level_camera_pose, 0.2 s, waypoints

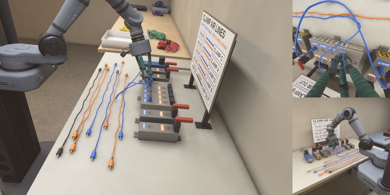R 56 464 866, 32 90 -30, -69 44 57, 17. Base. Camera 1362, 5 54 84, 100 -10 0
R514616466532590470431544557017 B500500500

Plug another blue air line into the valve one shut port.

R513619466531590470431543558000 B500499500
